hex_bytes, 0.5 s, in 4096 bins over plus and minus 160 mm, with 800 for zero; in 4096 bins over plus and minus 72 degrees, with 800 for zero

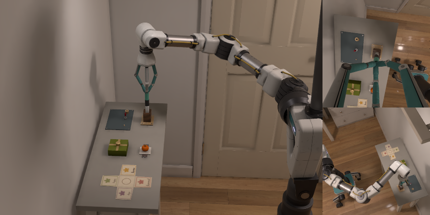R -70 1127 1828, -1 100 0, 90 1 -44, 0, tips 0 -7 200, 5 2 199, -5 1 199. Base. Camera 1301, 0 56 83, 100 0 0

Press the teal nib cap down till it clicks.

80D7F277580A7ED7FEFFF8008247EB7C47E27E88337DC7E4800800800
